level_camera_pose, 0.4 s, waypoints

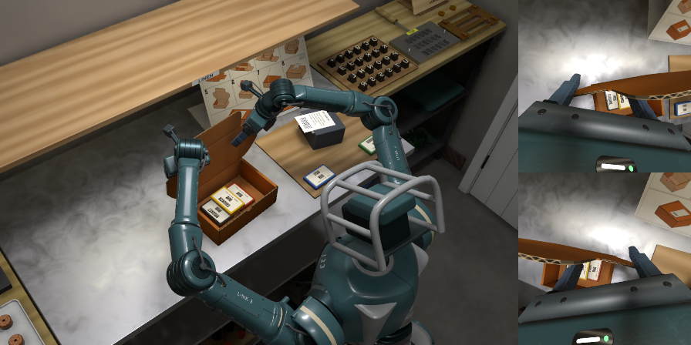R 30 1180 1174, -47 87 12, 36 7 93, 84. L -123 1181 1025, -12 87 48, 91 -9 40, 84. Base. Camera 1377, 5 75 65, 100 -7 0
R508795544453587512536507593084 L469795506488587548591491540084 B500500500

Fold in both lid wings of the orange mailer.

R509796542462590524559503581075 L471797505476589538580496560075
